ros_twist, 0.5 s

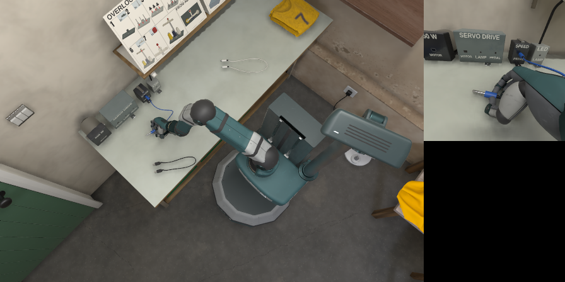R 300 -536 -3, 57 -18 -80, -30 -95 0, 2, tips 18 33 106, 19 57 108, 7 44 69. Base. Camera 444 110 1583, -20 -23 -95, -72 69 -2

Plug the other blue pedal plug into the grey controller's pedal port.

twist: {linear: {x: -0.023, y: -0.004, z: 0.067}, angular: {x: 0.00, y: 0.00, z: -0.03}}
gripper: {position: 0.000}
thumb: {thumb_x: -0.001, thumb_y: -0.008, thumb_z: 0.003}
index: {index_x: -0.001, index_y: 0.007, index_z: 0.003}
middle: {middle_x: 0.000, middle_y: 0.002, middle_z: -0.009}
cmd_vel: {linear: {x: 0.000, y: 0.000}, angular: {z: 0.000}}
